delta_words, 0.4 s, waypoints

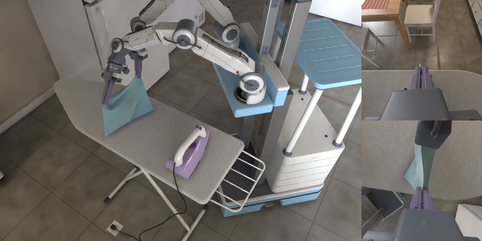R -233 956 1146, -11 98 -18, -87 -1 50, 2. L -357 930 943, -33 74 -59, -87 0 49, 2. Camera 2035, -2 75 66, 100 3 0

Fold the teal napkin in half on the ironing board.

R left 15 up 51 away 8 tipaway 0 close 1 L left 9 up 59 away 6 tipaway 0 close 2
